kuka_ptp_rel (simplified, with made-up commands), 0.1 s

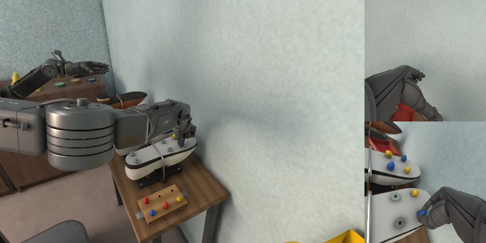R joints 92 54 -111 83 96 -35 -4, 606 -280 134, -2 -1 -100, 86 51 -2, 3, tips 13 28 104, 13 51 105, 5 37 55, -8 33 50, -18 33 45. L joints -4 39 4 134 38 -37 96, 496 202 301, 51 -85 -9, -86 -52 2, 81, tips 13 10 103, 18 -89 104, 3 -89 105, -11 -90 102, -24 -88 86. Torso joints 750. Base. Camera 238 -736 592, 53 66 -53, 79 -61 3

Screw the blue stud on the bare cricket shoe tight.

R: PTP_REL {A1 -1.64, A2 -0.46, A3 2.39, A4 2.59, A5 -10.97, A6 -6.91, A7 17.94}
R: GRIP(0.0)
L: PTP_REL {A1 -0.16, A2 0.00, A3 0.05, A4 0.02, A5 0.01, A6 0.13, A7 -0.05}
